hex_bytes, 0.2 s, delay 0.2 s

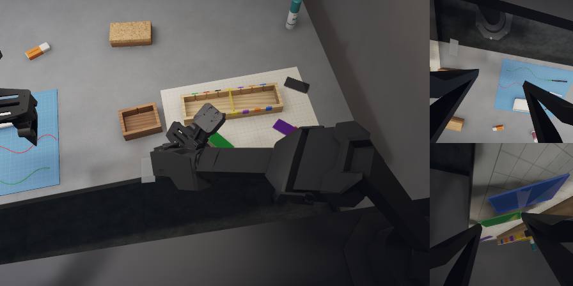R 7 751 358, 50 70 52, -72 0 70, 59. L -345 559 270, 4 100 -4, -99 3 -13, 66. Camera 767, 0 90 43, 100 0 0

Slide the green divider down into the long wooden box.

74882B77382892B8782D7800800800800800800000
